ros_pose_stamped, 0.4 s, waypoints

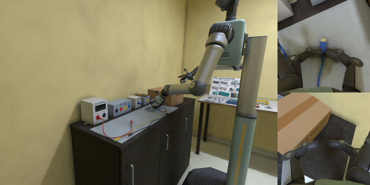R 493 -303 1062, 75 25 -61, 46 -87 21, 21, tips 0 -20 129, 23 102 129, 0 18 131, -23 103 129. L 553 127 868, 58 -16 -80, -43 -89 -13, 6, tips 0 14 129, 23 -102 129, 0 -10 129, -23 -103 129. Base. Camera -95 1273 1270, 58 -79 -20, -81 -59 1
right_pose: {position: {x: 0.4927, y: -0.3034, z: 1.0616}, orientation: {x: -0.858, y: -0.259, z: -0.444, w: 0.013}}
right_gripper: {position: 0.0210}
right_thumb: {thumb_x: 0.0000, thumb_y: -0.0202, thumb_z: 0.1291}
right_index: {index_x: 0.0230, index_y: 0.1024, index_z: 0.1294}
right_middle: {middle_x: 0.0000, middle_y: 0.0185, middle_z: 0.1311}
right_ring: {ring_x: -0.0230, ring_y: 0.1025, ring_z: 0.1290}
left_pose: {position: {x: 0.5529, y: 0.1265, z: 0.8685}, orientation: {x: 0.920, y: -0.231, z: 0.317, w: 0.009}}
left_gripper: {position: 0.0061}
left_thumb: {thumb_x: 0.0000, thumb_y: 0.0141, thumb_z: 0.1291}
left_index: {index_x: 0.0230, index_y: -0.1024, index_z: 0.1290}
left_middle: {middle_x: 0.0000, middle_y: -0.0097, middle_z: 0.1290}
left_ring: {ring_x: -0.0230, ring_y: -0.1027, ring_z: 0.1289}
base: {forward: 0.0000, left: 0.0000, turn_left: 0.000}

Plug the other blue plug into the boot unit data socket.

right_pose: {position: {x: 0.4931, y: -0.3030, z: 1.0615}, orientation: {x: -0.858, y: -0.260, z: -0.444, w: 0.013}}
right_gripper: {position: 0.0207}
right_thumb: {thumb_x: 0.0000, thumb_y: -0.0201, thumb_z: 0.1292}
right_index: {index_x: 0.0230, index_y: 0.1025, index_z: 0.1296}
right_middle: {middle_x: 0.0000, middle_y: 0.0180, middle_z: 0.1312}
right_ring: {ring_x: -0.0230, ring_y: 0.1023, ring_z: 0.1293}
left_pose: {position: {x: 0.5535, y: 0.1288, z: 0.8626}, orientation: {x: 0.921, y: -0.230, z: 0.314, w: 0.008}}
left_gripper: {position: 0.0194}
left_thumb: {thumb_x: 0.0000, thumb_y: 0.0138, thumb_z: 0.1289}
left_index: {index_x: 0.0230, index_y: -0.1024, index_z: 0.1289}
left_middle: {middle_x: 0.0000, middle_y: -0.0225, middle_z: 0.1363}
left_ring: {ring_x: -0.0230, ring_y: -0.1029, ring_z: 0.1296}
base: {forward: 0.0001, left: 0.0003, turn_left: 0.000}
